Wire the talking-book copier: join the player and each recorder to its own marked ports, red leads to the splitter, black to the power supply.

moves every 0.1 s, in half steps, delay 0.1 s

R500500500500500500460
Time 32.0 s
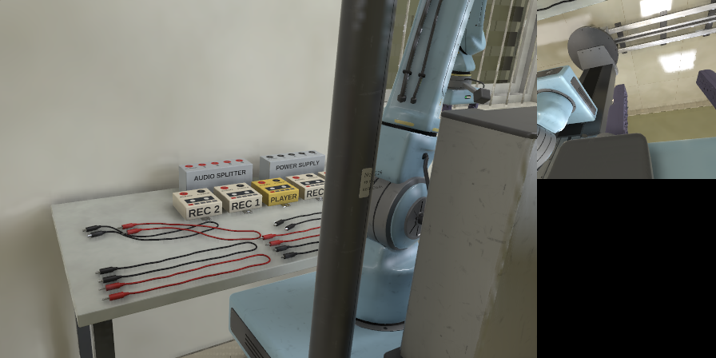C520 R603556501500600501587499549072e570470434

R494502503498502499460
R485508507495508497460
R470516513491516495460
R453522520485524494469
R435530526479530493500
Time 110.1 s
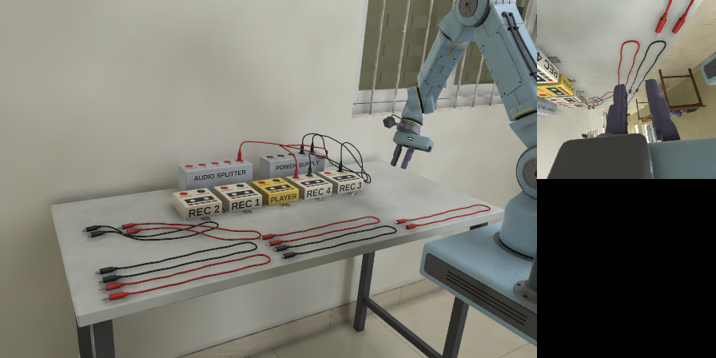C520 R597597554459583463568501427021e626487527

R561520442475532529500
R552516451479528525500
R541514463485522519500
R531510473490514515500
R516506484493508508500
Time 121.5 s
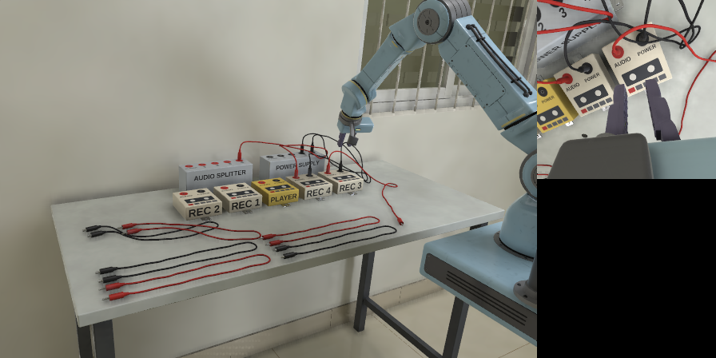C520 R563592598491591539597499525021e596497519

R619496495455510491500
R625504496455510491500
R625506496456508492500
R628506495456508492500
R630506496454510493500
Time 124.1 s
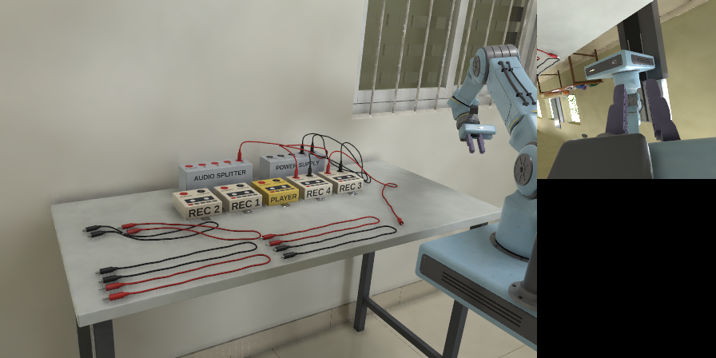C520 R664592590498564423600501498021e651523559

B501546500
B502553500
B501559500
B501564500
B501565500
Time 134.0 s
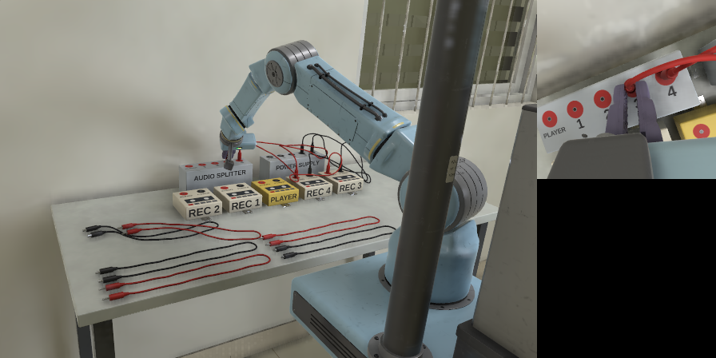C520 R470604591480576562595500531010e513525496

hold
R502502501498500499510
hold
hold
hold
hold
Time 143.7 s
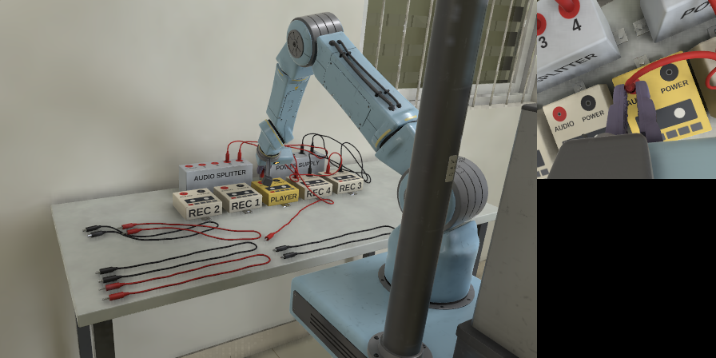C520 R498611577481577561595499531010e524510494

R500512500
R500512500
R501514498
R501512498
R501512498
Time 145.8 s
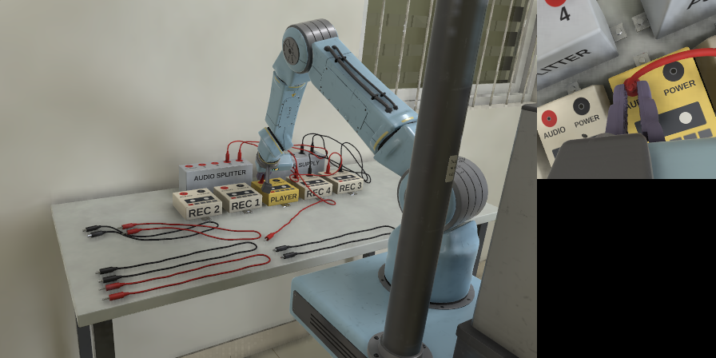C520 R498616577482576562595499530016e521514495

R502500501
R503498499
R502494496
R503484490498502499500
R503468481496502498500
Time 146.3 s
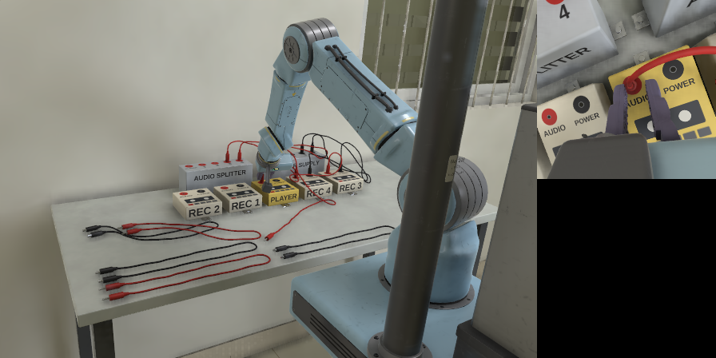C520 R498614576482577561595498530021e522512495

R505454475492504498500
R506444472482510495500
R510440474474514493500
R508440477467518493500
R506444481461520492500
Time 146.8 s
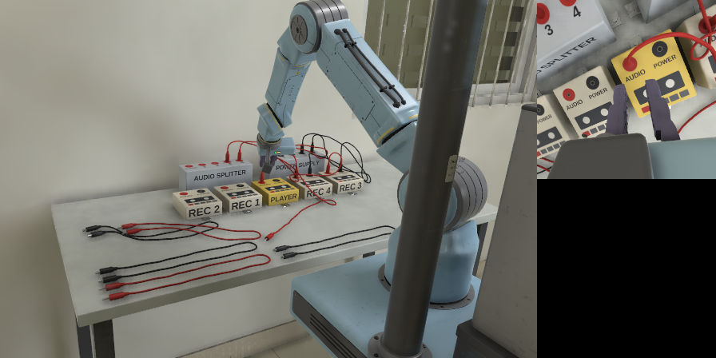C520 R500601570490586550597498522021e524503488

R507452474456522492500
R509460466454524493500
R513472455452524496500
R514486446451524498500
R516494438451524503500
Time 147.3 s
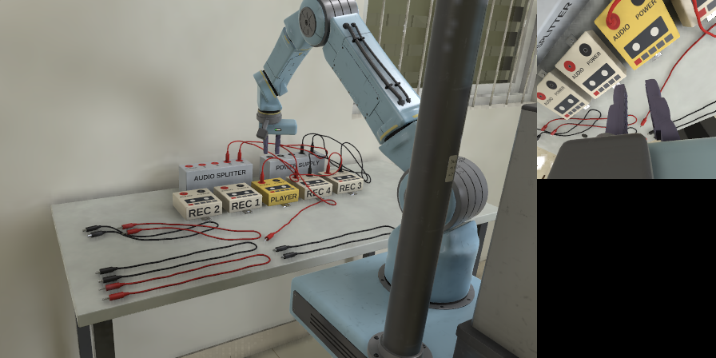C520 R503591559501600508600499499021e529500489

R518502430450526504500
R517504427450526504500
R515506426449524506500
R517504427450524509500
R517504427450524512500
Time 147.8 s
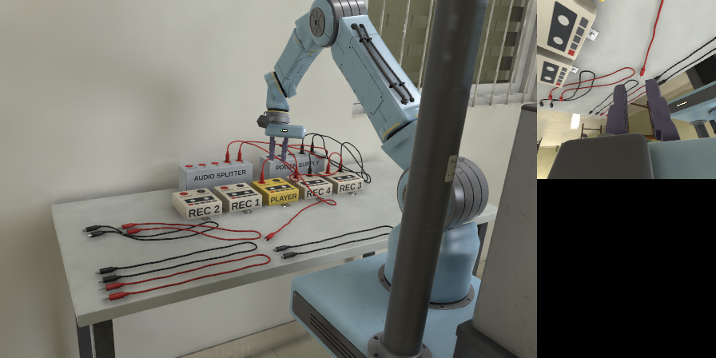C520 R507591541494595468598499479021e534500492

R514502428451524514500
R513502430452526517500
R513500439458522518500
R510500448465518515500
R507500463474514511500
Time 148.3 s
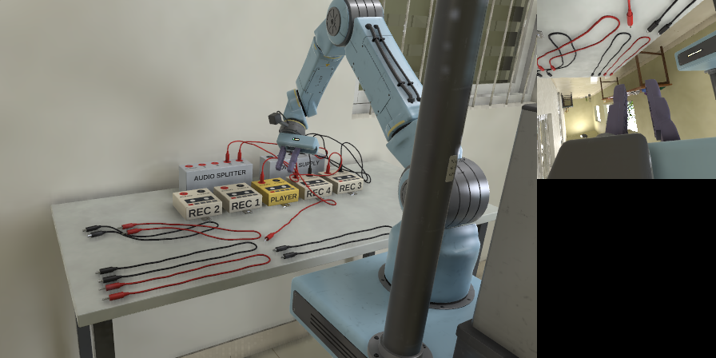C520 R511591523471572437591500458021e543500497

R505500475482510508500
hold
hold
hold
R501500498
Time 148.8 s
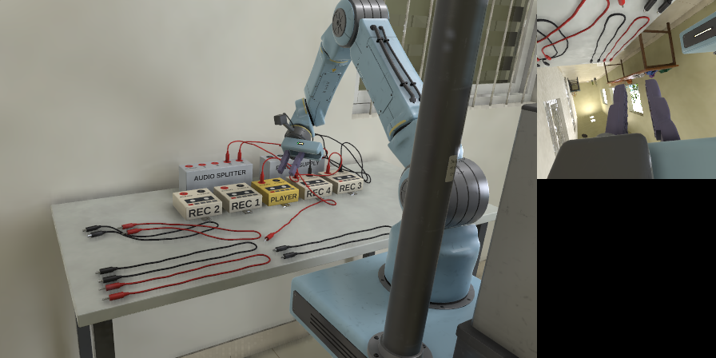C520 R511591519464563431588500453021e547501500

R501502498
R497514494
R493530487
R489554478
R484576471500502500500
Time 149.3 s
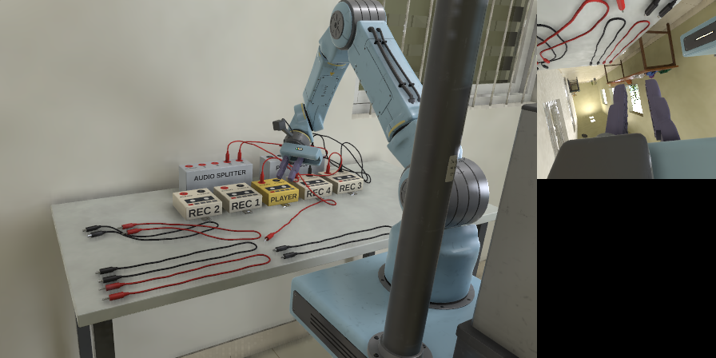C520 R510598516464563431588500453021e545504501

R479592463
R478596461503502499500
R481590464
R486578472
R490562481
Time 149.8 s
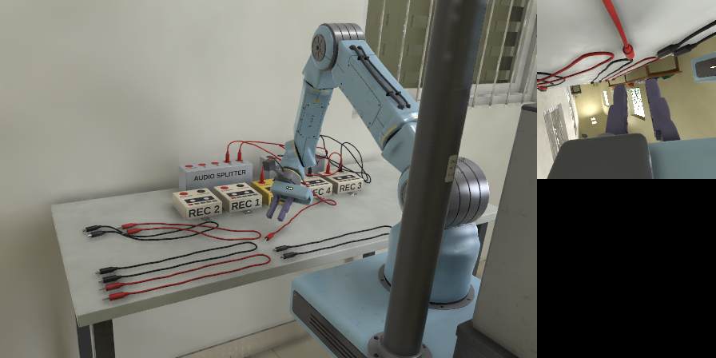C520 R505620508463563432588500452021e538514506

R492542489
R497524496
R499514497
R500506500
hold
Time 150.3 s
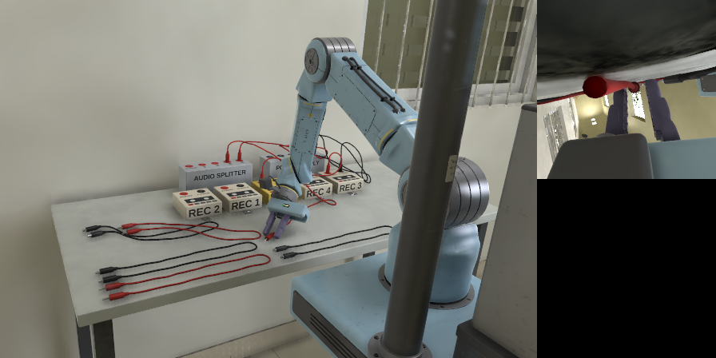C520 R504629505463564432588500452021e534522509

hold
R500502500500500500480
hold
hold
hold
hold
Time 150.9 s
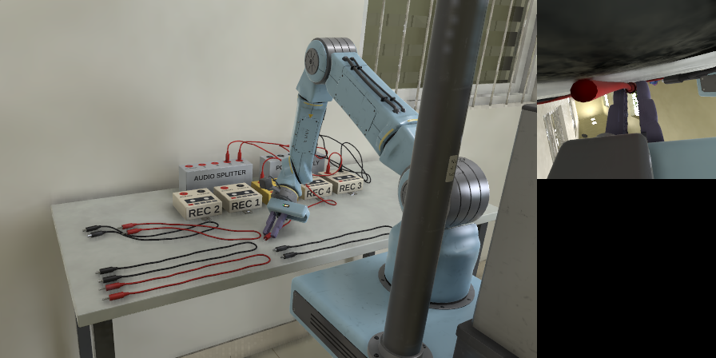C520 R504629505463563432588500452011e535522509

hold
R500498500
R500492500
R498476504503500499500
R492458510506498497500
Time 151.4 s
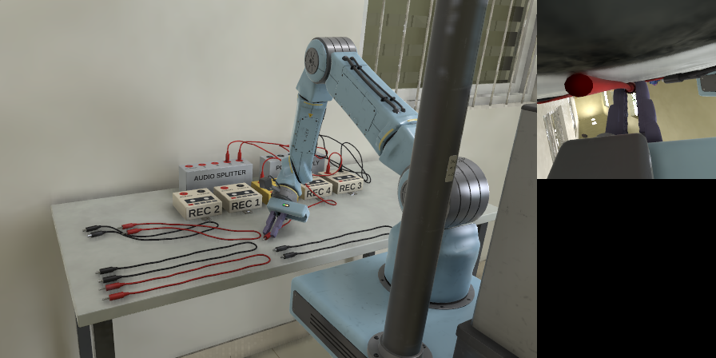C520 R504628505463564432588500452010e535521509

R485442519513492493500
R476428528521488491500
R466422536530484487500
R459426546538478484500
R450430557543476485500
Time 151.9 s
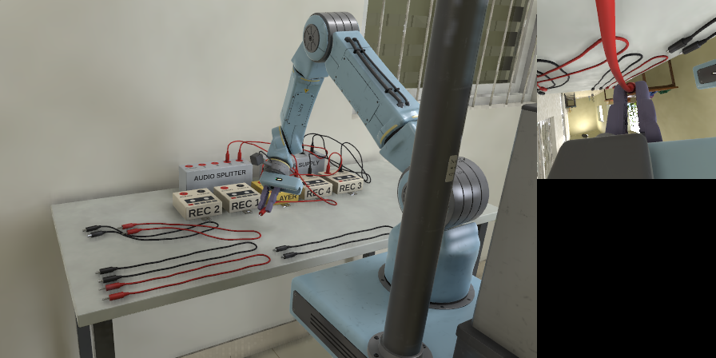C520 R498610513476579443592500461010e529504493

R448434562546476487500
R444440565548476487500
R439444569549476490500
R437454573548476492500
R433462577549474493500
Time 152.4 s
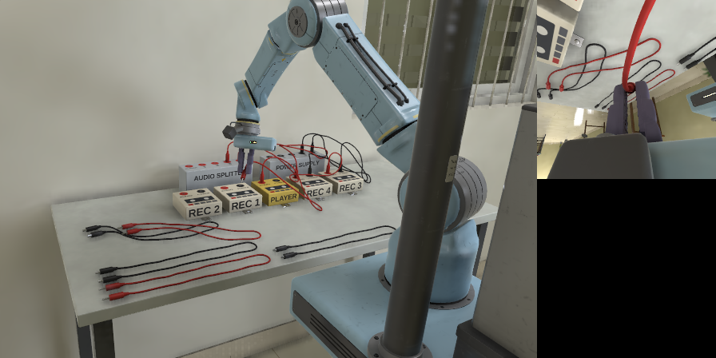C520 R485594528494597475598501481010e522500482

R426476580550474496500
R424490581550476500500
R421498586551476503500
R419500586550476505500
R419502586549474506500
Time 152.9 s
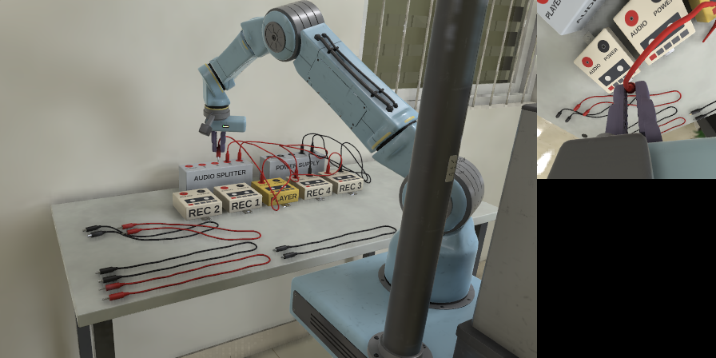C520 R465587550498598519600501504010e510507478

R422506585548474508500
R431516576545478509500
R441528566538482510500
R457538549527486508500
R479544534518490505500
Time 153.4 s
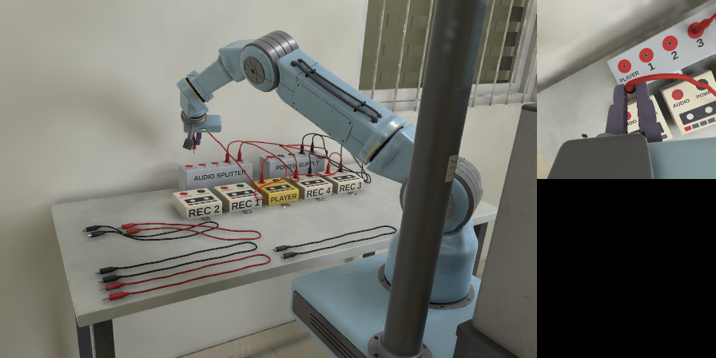C520 R444590572484580557596500527010e500525481

R492540518510494503500
R498528508
R501518503
hold
hold
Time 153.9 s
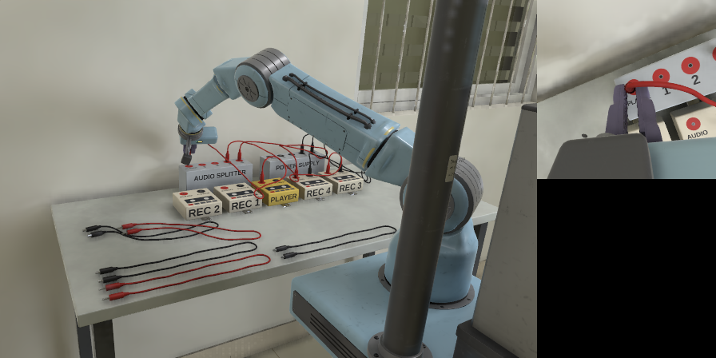C520 R442597575480576561595501530010e498530483

hold
R500504500
R500506500499500497500
R498510499
R498512499499500497500
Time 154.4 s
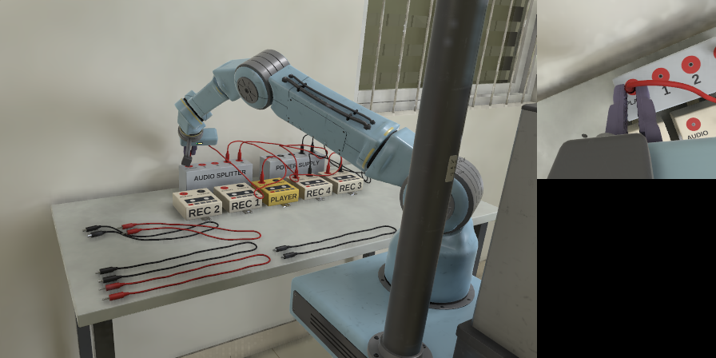C520 R442598575481577561595500530010e498530483

R498512499
R500510500501500498500
R500510500
R500510500
R500512500
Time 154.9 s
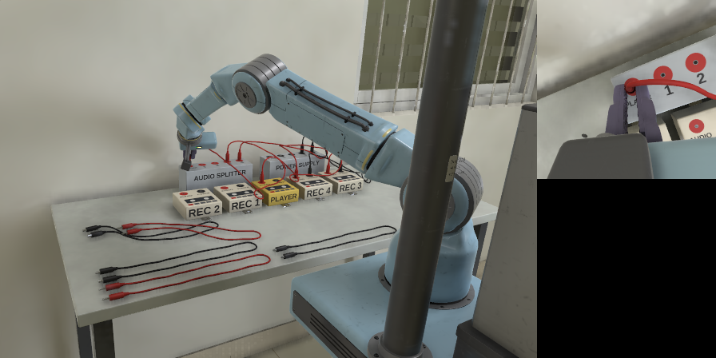C520 R442602575482577561595498530010e497533483

R500512500
R500514500
R502514501
R502518501
R502520501
